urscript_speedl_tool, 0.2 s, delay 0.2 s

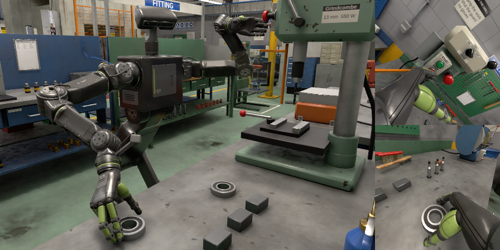R -146 424 610, 48 86 -14, -27 -1 -96, 96, tips 15 -10 124, 24 102 126, 6 103 125, -10 40 66, -21 39 59. L 245 -86 1174, -10 8 -99, -99 -7 9, 96, tips 15 12 123, 21 -106 124, 4 -106 125, -13 -107 122, -28 -104 102. Camera 447, 0 27 96, 100 0 0

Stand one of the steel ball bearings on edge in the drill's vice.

speedl(in_tool([-0.003, -0.004, 0.006, 0.00, 0.00, 0.00]), a=5) # right
rq_move(0) # right
set_thumb([0.000, 0.000, 0.000]) # right
set_index([0.000, 0.000, 0.000]) # right
set_middle([0.000, 0.000, 0.000]) # right
set_ring([0.000, 0.000, 0.000]) # right
set_little([0.000, 0.000, 0.000]) # right
speedl(in_tool([0.000, 0.000, 0.000, 0.00, 0.00, 0.00]), a=5) # left
rq_move(0) # left
set_thumb([0.000, 0.000, 0.000]) # left
set_index([0.000, 0.000, 0.000]) # left
set_middle([0.000, 0.000, 0.000]) # left
set_ring([0.000, 0.000, 0.000]) # left
set_little([0.000, 0.000, 0.000]) # left
